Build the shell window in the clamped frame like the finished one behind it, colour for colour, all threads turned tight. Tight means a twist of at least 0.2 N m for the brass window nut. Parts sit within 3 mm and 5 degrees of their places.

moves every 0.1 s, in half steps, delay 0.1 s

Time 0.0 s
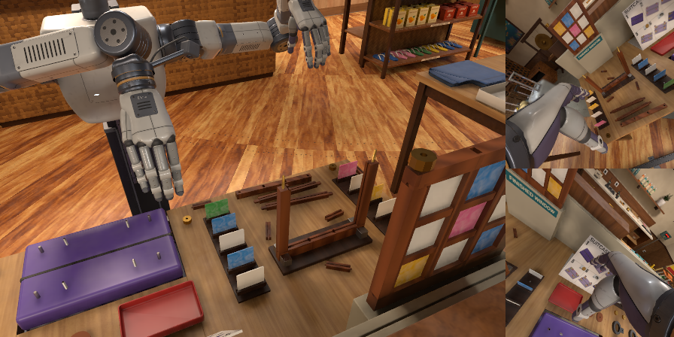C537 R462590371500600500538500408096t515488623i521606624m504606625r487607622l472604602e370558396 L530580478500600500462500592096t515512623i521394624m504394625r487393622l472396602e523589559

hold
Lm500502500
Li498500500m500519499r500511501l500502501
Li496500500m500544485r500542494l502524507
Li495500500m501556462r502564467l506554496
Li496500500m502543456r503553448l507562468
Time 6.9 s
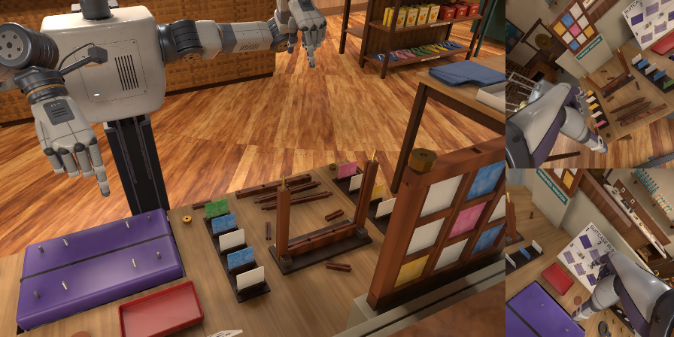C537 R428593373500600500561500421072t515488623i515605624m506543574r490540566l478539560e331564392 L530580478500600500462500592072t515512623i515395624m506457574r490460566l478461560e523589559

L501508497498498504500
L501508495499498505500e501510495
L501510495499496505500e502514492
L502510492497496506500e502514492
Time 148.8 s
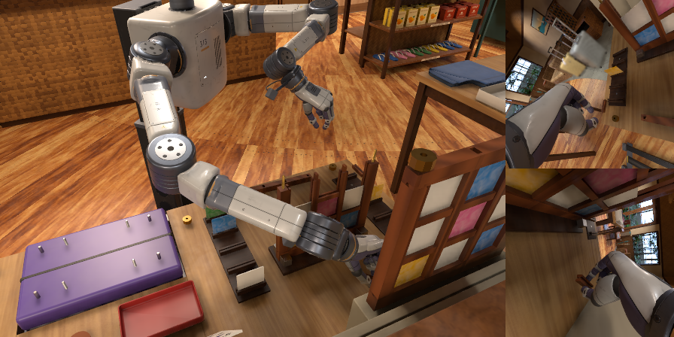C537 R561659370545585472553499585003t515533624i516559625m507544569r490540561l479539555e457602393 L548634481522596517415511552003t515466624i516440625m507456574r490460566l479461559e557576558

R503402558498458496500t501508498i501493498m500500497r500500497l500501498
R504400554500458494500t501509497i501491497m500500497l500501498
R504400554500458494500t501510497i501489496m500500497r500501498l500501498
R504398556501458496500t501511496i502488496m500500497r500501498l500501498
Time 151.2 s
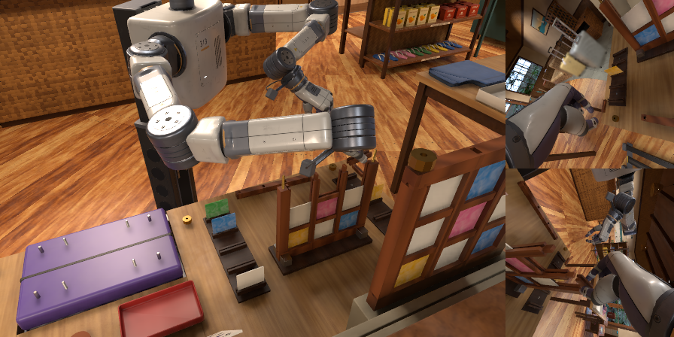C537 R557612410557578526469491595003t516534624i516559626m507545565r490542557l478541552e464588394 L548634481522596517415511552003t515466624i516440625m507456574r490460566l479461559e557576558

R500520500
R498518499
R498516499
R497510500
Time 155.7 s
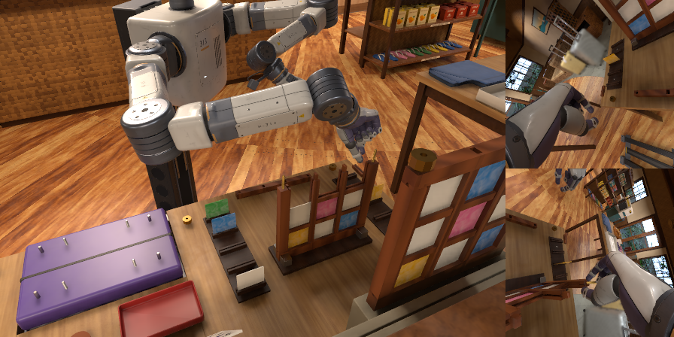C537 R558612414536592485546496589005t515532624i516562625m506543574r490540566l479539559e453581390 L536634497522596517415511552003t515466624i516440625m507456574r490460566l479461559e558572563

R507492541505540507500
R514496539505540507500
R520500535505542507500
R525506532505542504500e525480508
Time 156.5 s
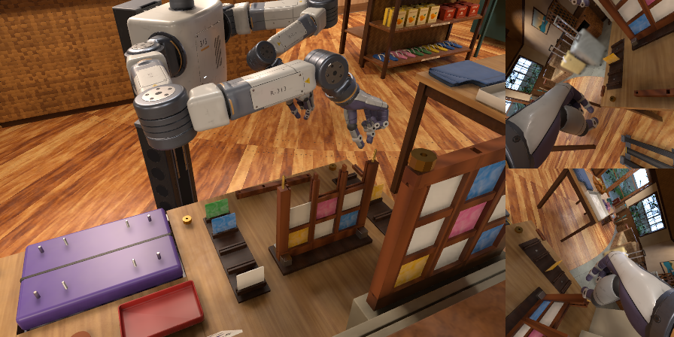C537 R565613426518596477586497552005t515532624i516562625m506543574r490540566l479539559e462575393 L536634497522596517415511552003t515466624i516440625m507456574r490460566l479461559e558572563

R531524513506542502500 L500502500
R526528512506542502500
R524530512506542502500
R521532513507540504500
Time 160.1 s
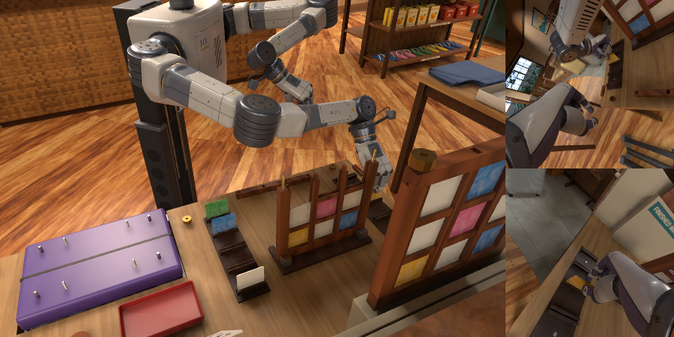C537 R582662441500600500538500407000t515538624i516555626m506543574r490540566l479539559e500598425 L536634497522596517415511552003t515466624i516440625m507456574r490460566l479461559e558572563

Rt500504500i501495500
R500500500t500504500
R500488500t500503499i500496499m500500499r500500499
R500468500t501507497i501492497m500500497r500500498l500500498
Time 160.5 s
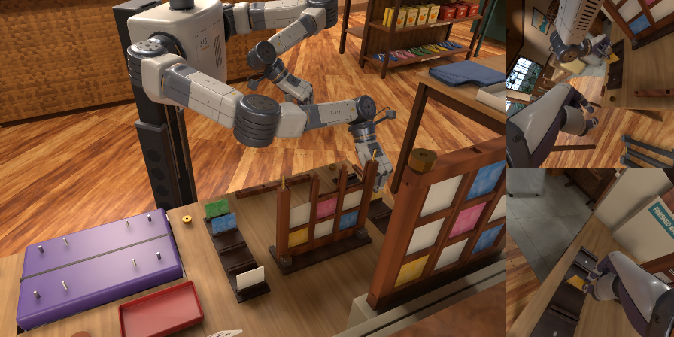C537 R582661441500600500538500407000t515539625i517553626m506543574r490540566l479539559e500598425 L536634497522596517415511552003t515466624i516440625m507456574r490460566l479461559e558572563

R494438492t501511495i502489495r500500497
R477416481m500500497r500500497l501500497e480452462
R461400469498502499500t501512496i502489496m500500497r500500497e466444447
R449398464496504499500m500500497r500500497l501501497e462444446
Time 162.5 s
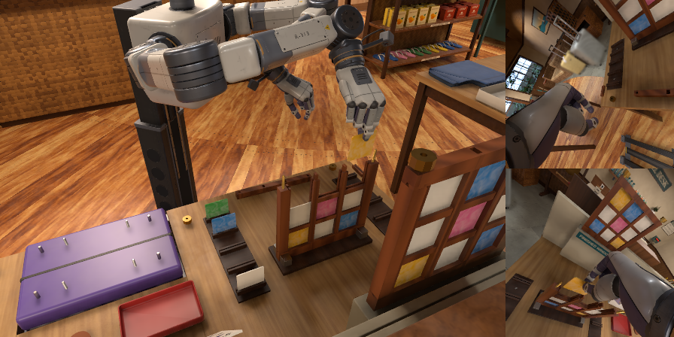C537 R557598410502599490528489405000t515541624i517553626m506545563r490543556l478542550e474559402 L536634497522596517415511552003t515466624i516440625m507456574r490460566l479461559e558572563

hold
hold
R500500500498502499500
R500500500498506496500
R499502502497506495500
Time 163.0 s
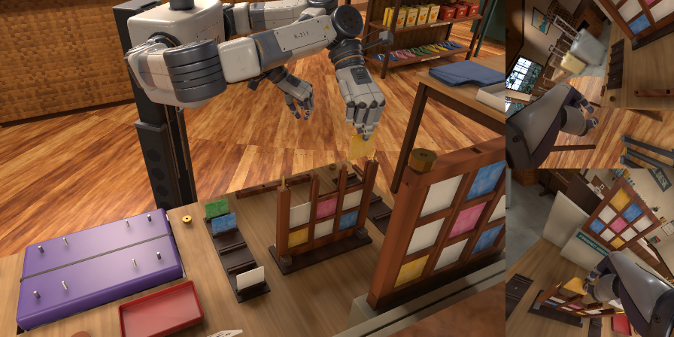C537 R557598410503599489528489405000t515541624i517553626m506545563r490543556l478542550e474559402 L536634497522596517415511552003t515466624i516440625m507456574r490460566l479461559e558572563

R499504502497506495500
R499510502t503511496
R500518500
R500524500
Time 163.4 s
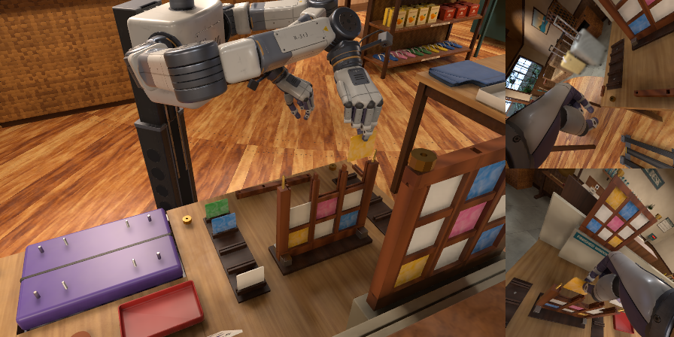C537 R557599410505599487524486404000t515541624i517553626m506545563r490543556l478542550e474560402 L536634497522596517415511552003t515466624i516440625m507456574r490460566l479461559e558572563

R498526499
R498526499
R498532499
R498558499e501518496
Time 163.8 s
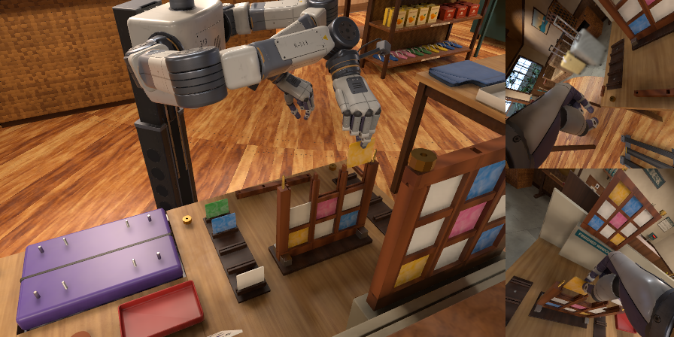C537 R556604410505599487524486404000t515541624i517553626m506545563r490543556l478542550e474562401 L536634497522596517415511552003t515466624i516440625m507456574r490460566l479461559e558572563

R498582499
R498578499
R500550500
R502522501
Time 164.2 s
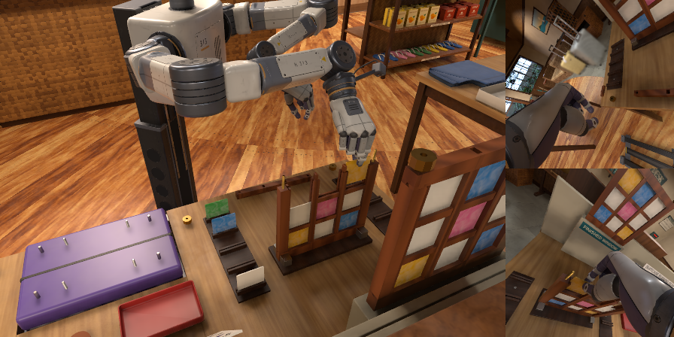C537 R556619410505599487524487404000t515541624i517553626m506545563r490543556l478542550e475567400 L536634497522596517415511552003t515466624i516440625m507456574r490460566l479461559e558572563

hold
hold
hold
hold
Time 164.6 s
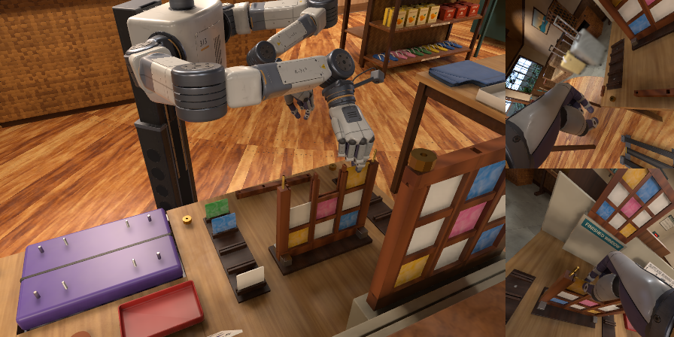C537 R556619410505599487524486404000t515541624i517553626m506545563r490543556l478542550e475568400 L536634497522596517415511552003t515466624i516440625m507456574r490460566l479461559e558572563

hold
Rt502508498i501491497
Rt500503499i500497499
Rt500499500i500501500
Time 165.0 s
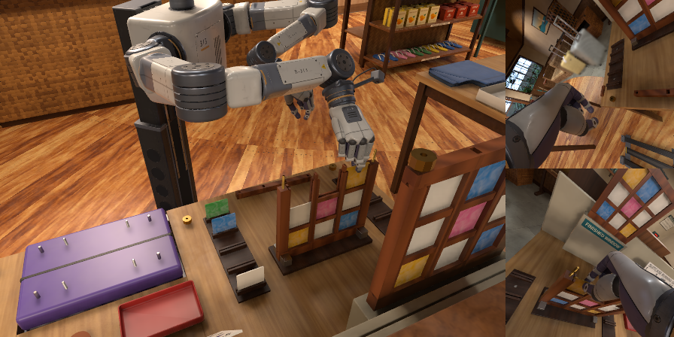C537 R556619410505599487524486404000t515540624i517553626m506545563r490543556l478542550e475568400 L536634497522596517415511552003t515466624i516440625m507456574r490460566l479461559e558572563

Rt500497500i500503500
Rt501495500i500505500
Rt500493500i499507499m500499505r500498504l500498504
Rt500496500i499505500l501497504
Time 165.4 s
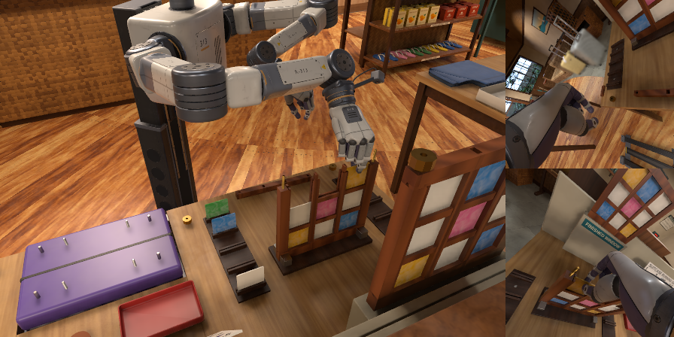C537 R556620410505599487524487404000t515536624i517557626m506544563r490543556l478542551e475568400 L536634497522596517415511552003t515466624i516440625m507456574r490460566l479461559e558572563

Rm500499508r500498507l500499504
R500496500t500494500i499506500r500500504l500500502 L500492500499502502500
R500476500m500501504r500500503l500500502 L497460500495510506500
R499456507500496500500m500500502r500500502 L492420501492520512500
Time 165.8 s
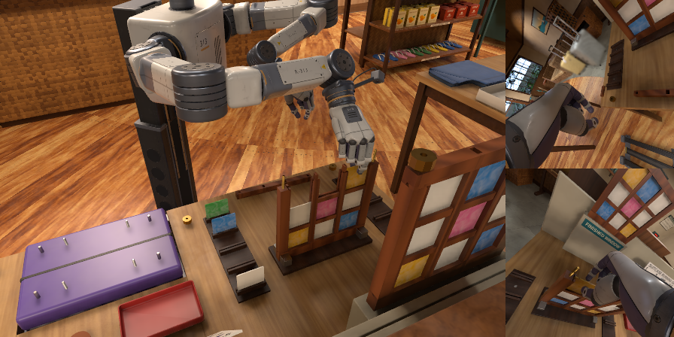C537 R556618410505599487524487404008t515530624i516563625m506543571r490541562l478540555e475568400 L536632497521597515416510553003t515466624i516440625m507456574r490460566l479461559e558571565

R497460534500482503500m500500502r500500502l500500502 L490396502491526516500
R494484566500468506500m500500502r500500502e499482504 L490390502490528518500e495454580
R498510582501460508500m500500502r500500502l500500502 L490392499489530519500e491460579
R506526582501458508500 L490392499490530521500e489466572
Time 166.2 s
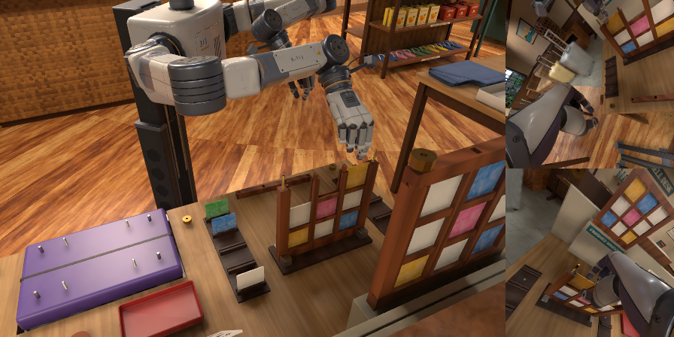C537 R556614420504599488541488410011t515528624i515565625m506544574r490541565l478540557e475564401 L533611497512599506426505567003t515466624i516440625m507456574r490460566l479461559e557562580

R516542574501458508500r500499501 L491394498493528520500
R524550568501458508500l501500501 L493400499494526519500
R530558563498456509500 L494434498495518512500
R533558557498458509500 L498472499498508506500
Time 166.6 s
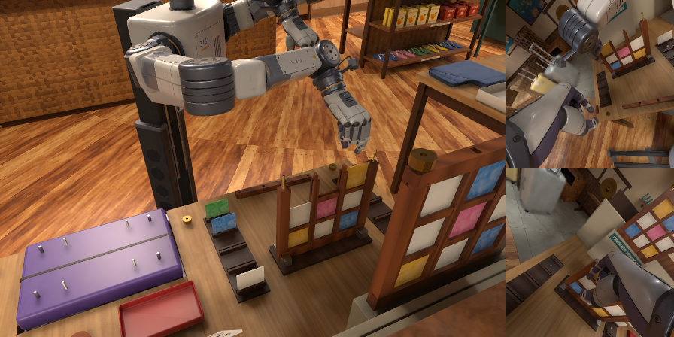C537 R560623434502599489565490425012t515528624i515565625m506543574r490540566l479540559e480567404 L531593496501600500438501579003t515466624i516440625m507456574r490460566l479461559e555558589

R536562557498458506500l500499501
R534562555498458506500e530520520
R533562557498458506500 L500502500
R530560560496458507500
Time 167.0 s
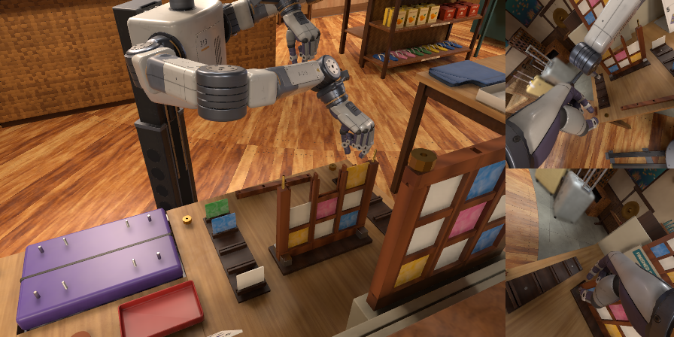C537 R566635445500599487584493447012t515528624i515565625m506543574r490540566l478539560e486572408 L531593496500600500439500579003t515466624i516440625m507456574r490460566l479461559e555559589

R527558560496458505500
R526558562496458505500
R526558565496458505500
R526558565493458505500e532524530
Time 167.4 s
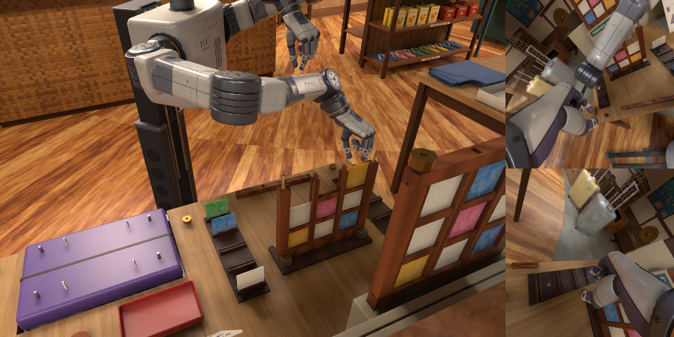C537 R571646457500599484596495472012t515528624i515565625m506543574r490540566l478539560e492578413 L531592496500600500439500579003t515466624i516440625m507456574r490460566l479461559e555559589

R525556566495456503500e531522532
R524554565495458503500e531520534
R524556565495458503500
R525554566493458502500
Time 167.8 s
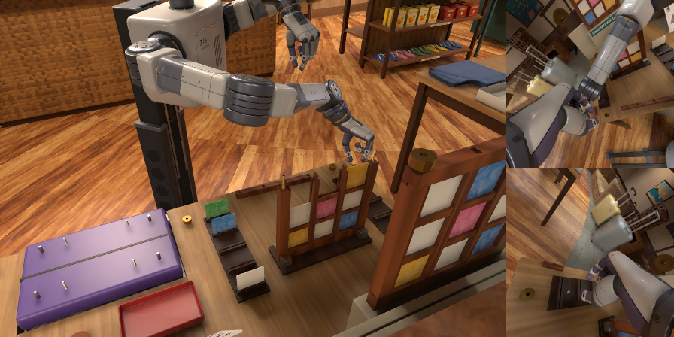C537 R576657469502598480600498501012t515528624i515565625m506543574r490540566l478539560e498582420 L531593496500600500439500579003t515466624i516440625m507456574r490460566l479461559e555559589

R527554567493458502500
R524552565493460502500
R520542557494466500500e524518539
R515532541496474499500
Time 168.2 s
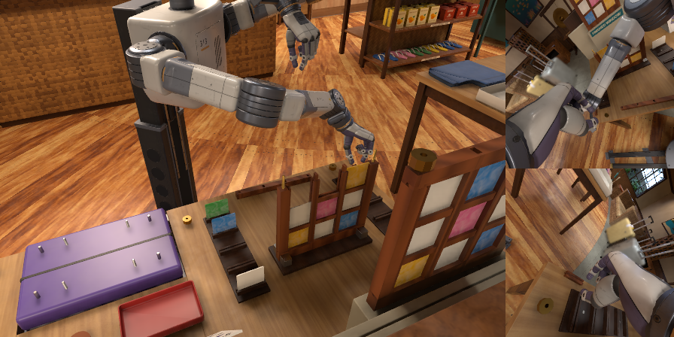C537 R581667482507597476596500527012t515528624i515565625m506543574r490540566l478539560e504588428 L531593496500600500439500579003t515466624i516440625m507456574r490460566l479461559e555559589

R507516522
R503506508500494500500
R500500500
hold
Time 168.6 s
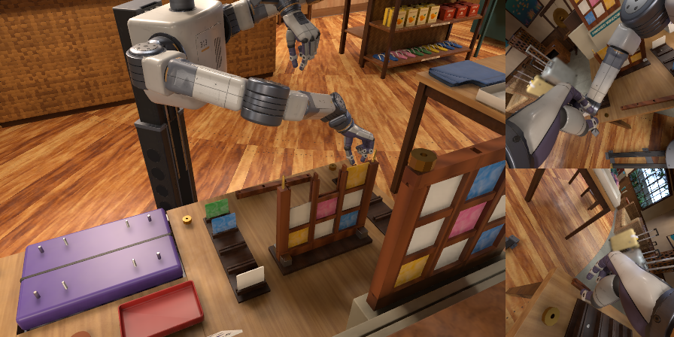C537 R582669485508597476594500534012t515528624i515565625m506543574r490540566l478539560e505589430 L531592496500600500439500579003t515466624i516440625m507456574r490460566l479461559e555559589

hold
R503518500
R503534500
R500540500
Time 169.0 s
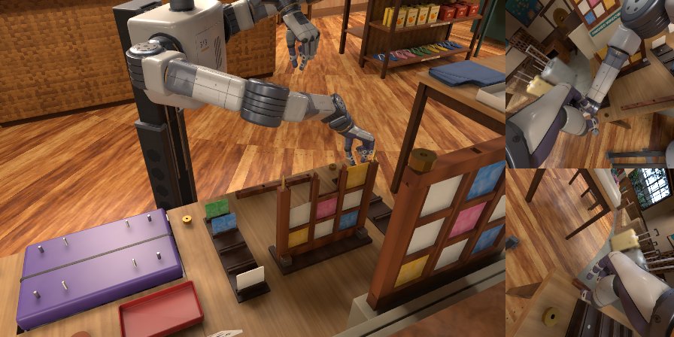C537 R582672485508597476594500534012t515528624i515565625m506543574r490540566l478539560e505591431 L531593496500600500439500579003t515466624i516440625m507456574r490460566l479461559e555559589

R501526498t500504500i500496500
R500516500
R500506500t500504500i500495500
Rt500504500i501495500
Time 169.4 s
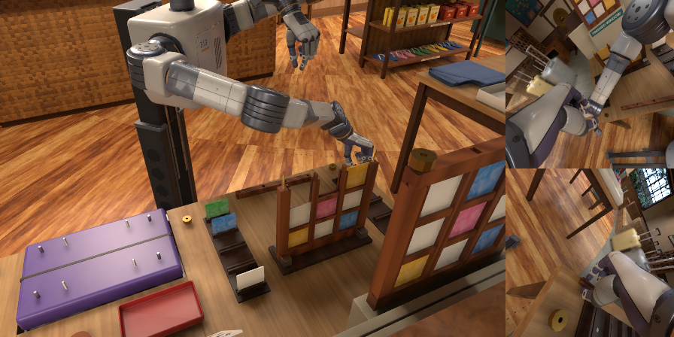C537 R583676485509597476594500534007t515531624i515562625m506543574r490540566l478539560e505594431 L531592496500600500439500579003t515466624i516440625m507456574r490460566l479461559e555559589

Ri500495500
Rt500504500i500495500
Rt500501500i500499500
Rt501507498i501494498m500500499r500500499l501500499
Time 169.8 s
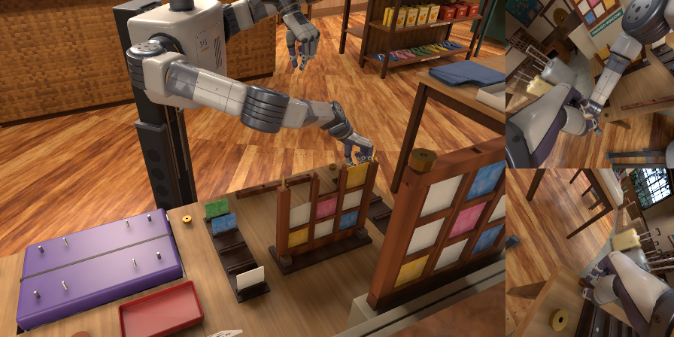C537 R582676485508597476594500534004t515532625i516559626m506543574r490540566l478539560e505593431 L531593496500600500439500579003t515466624i516440625m507456574r490460566l479461559e555559589

R495490496498502499500t501512496i502489495m500500497r500500497l501500497 L514500520500504500500
R488466492498506499500t502515495i503486495e498474490 L537500552500510500500
R472442487498512499500t501511496i502489496m500500497r500500497e491460477 L556500585500514500500
R453432481496516499500t501507498i501493498m500500497r500500497l501501497e482454463 L563500599500516500500
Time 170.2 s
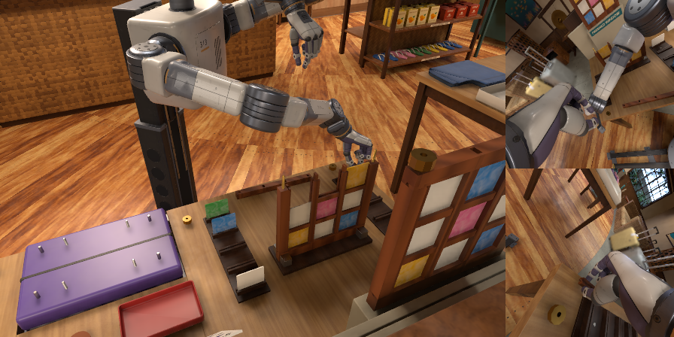C537 R580670483508597475595500530002t515534624i517558625m506544571r490540563l479539557e504589429 L537592504500600500443500582003t515466624i516440625m507456574r490460566l479461559e553562601

R434436475496520499500m500500497e474458454 L565502600500518500500
R431438470496520499500t501508498i501491497m500500497r500500497e473456458 L563500596500518500500e447540618
R431440467497522500500t501510498i501490497m500500497r500500497l500500498 L550500574500514500500e454528587
R432436468496522502500t501511497i501488496m500500497l500500498 L529498540
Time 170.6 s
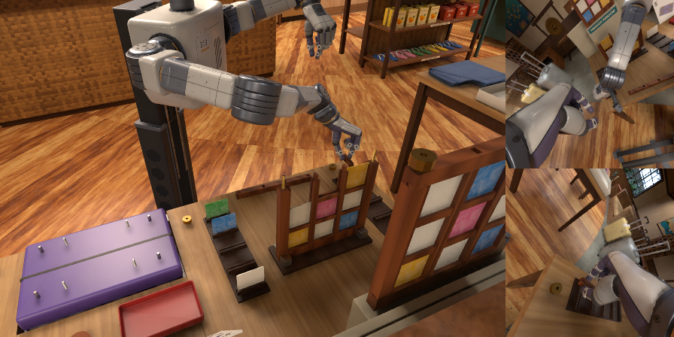C537 R567658477506596472599499517002t515533624i516558625m507544568r491540560l479540554e499581421 L549592523500600499453501588003t515466624i516440625m507456574r490460566l479461559e544570623

R444450476496516502500t502513496i502487496m500500497r500501498l500500498
R469474484t502514495i503486495m500500497l500501498 L501500498
Rr499501499
R500500500t501510497i501490496m500501498r499501499
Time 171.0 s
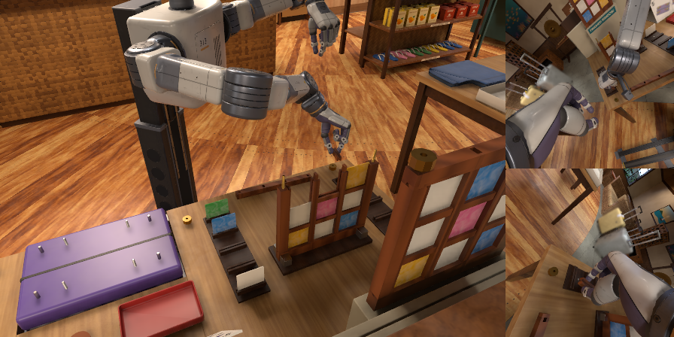C537 R560652474504595470599500510002t515534624i517558626m507544564r490541558l479540552e496577417 L550593524500600500454501589003t515466624i516440625m507456574r490460566l479461559e543571625

Rt501505499i500494498l500501499
Rt501506499m500501500r500502499l500501500 L499500502
Rm500500501r500501500
R500500500500502500500l500500501
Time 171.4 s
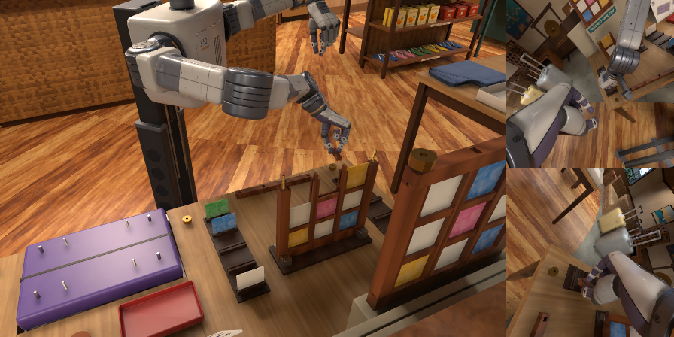C537 R560651474503595470599500510003t515533624i516558626m507545564r490542557l478541551e496577417 L550593524500600500453501589003t515466624i516440625m507456574r490460566l479461559e544571625

L498500499
hold
hold
hold
B501501497
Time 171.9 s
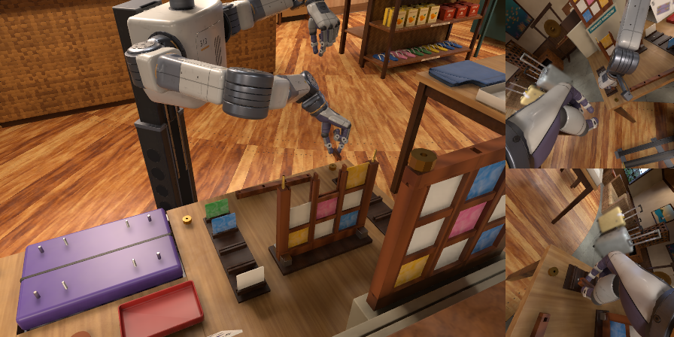C537 R560651474503595470600500509003t515533625i516558626m507545564r490542557l478541552e496577417 L550593524500600500453500588003t515466624i516440625m507456574r490460566l479461559e544571624

B504503489
B507506478
B510511466
B513515455
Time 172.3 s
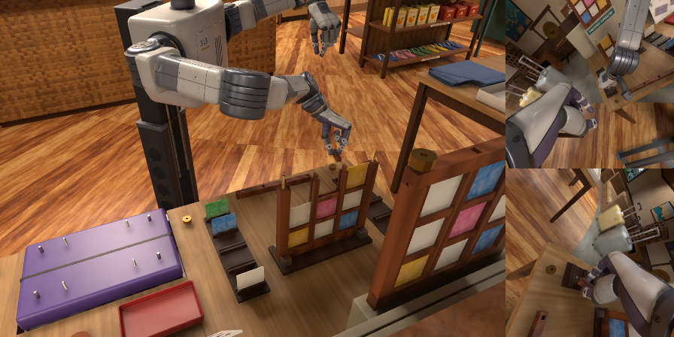C537 R560651470502595470600500505003t515533625i516558626m507545564r490542557l478541552e493577415 L551592520501600500457501590003t515466624i516440625m507456574r490460566l479461559e552571620

B517518444
B519521435
R502502497 B520526428
B520529423
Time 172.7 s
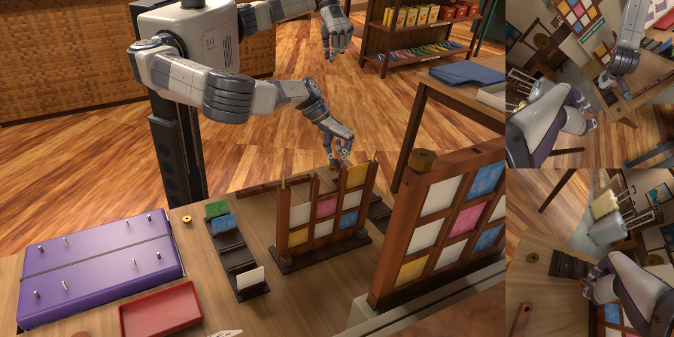C537 R558651455497595470599500489003t515533625i516558626m507545564r490542557l478541552e482577412 L558593506500600500473500596003t515466624i516440625m507456574r490460566l479461559e576571602

B519531420
B518532418
B516534417
B513534419
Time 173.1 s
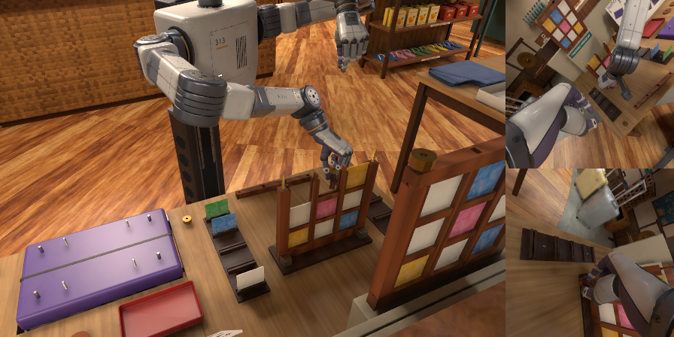C537 R550651437490595471594500466003t515533625i516558626m507545564r490542557l478541552e466577414 L562593487500600500496500600003t515466624i516440625m507456574r490460566l479461559e602571577

B511533423
L500498502500500500500 B509531430
B506528437
B503524445
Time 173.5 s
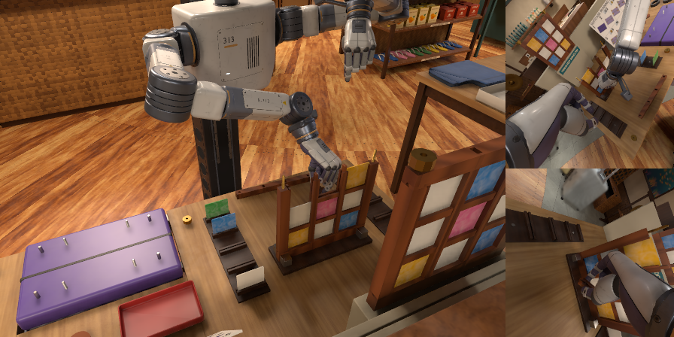C537 R539652426484595474585500447003t515533625i516558626m507545564r490542557l478541552e452577421 L561593472500600500517500598003t515466624i516440625m507456574r490460566l479461559e619571553

B502519453
B502514465
B501509477
B499505490
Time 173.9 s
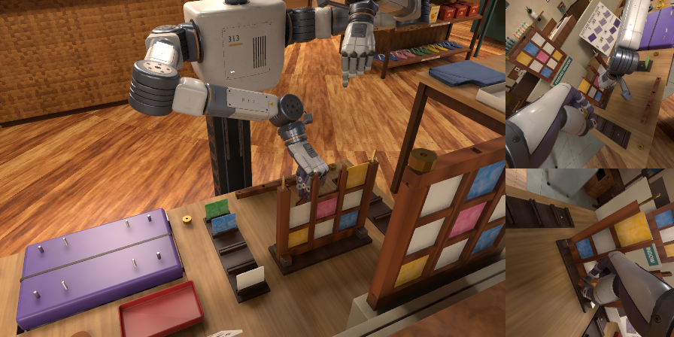C537 R530652422481595476577500436003t515533625i516558626m507545564r490542557l478541552e444577427 L558592465500600500529500596003t515466624i516440625m507456574r490460566l479461559e625571540

hold
hold
hold
hold
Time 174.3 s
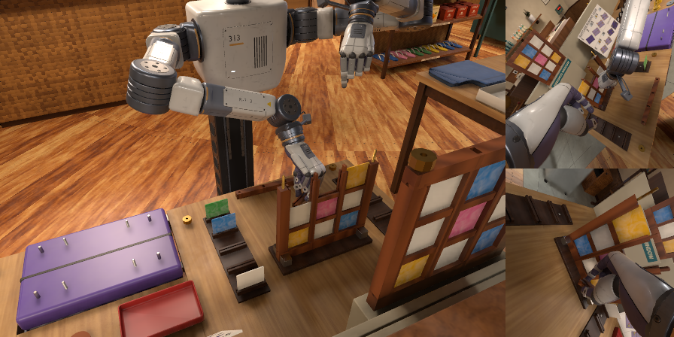C537 R530651423481595477577500436003t515533625i516558626m507545564r490542557l478541552e444577428 L558592465500600500530500595003t515466624i516440625m507456574r490460566l479461559e625571540

L500502498
hold
hold
hold
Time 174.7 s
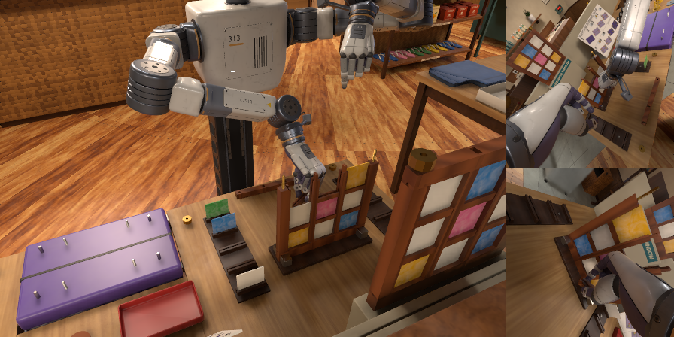C537 R530652422481595477577500436003t515533625i516558626m507545564r490542557l478541552e444577428 L558593465500600500530500595003t515466624i516440625m507456574r490460566l479461559e625571540

hold
R489456489498512502500
R476412478496524502500
R469382470496530504500i501493498m500500501e485430507
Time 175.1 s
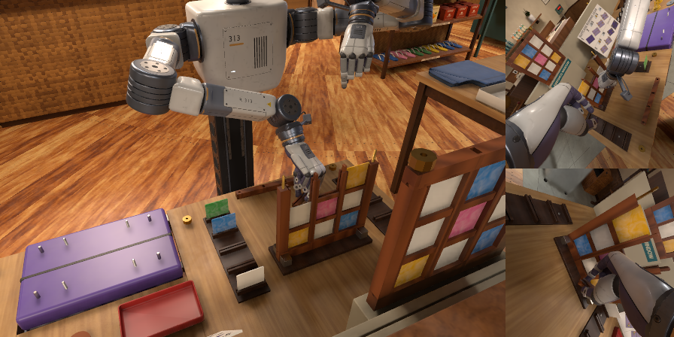C537 R529647421479595477574500432003t515533625i516558626m507545564r490542557l478541552e443573428 L558593465500600500530500595003t515466624i516440625m507456574r490460566l479461559e625571540

R465384467496530504500t502509497i501491497e481430510
R467384461496532504500t502510497i501490497m500500499r500501499e487430513
R470390454497532506500t502512496i502488496l500500499
R493400442497532506500t501512496i502487495
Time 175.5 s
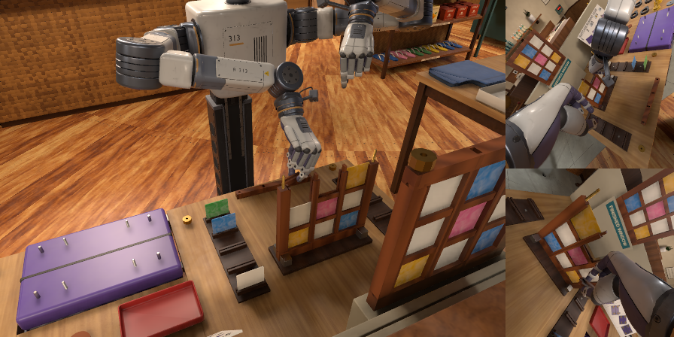C537 R522624414472594480558499419003t515534624i516558626m507545564r490542557l478541552e440560430 L558593465500600500530500595003t515466624i516440625m507456574r490460566l479461559e625571540

R514418433499530506500t501511497i502488496m500500499
R527454436498524504500t501509497i501490496
R528486446498516504500t501506498i501494498
R523506458498510502500t501508498i501493498
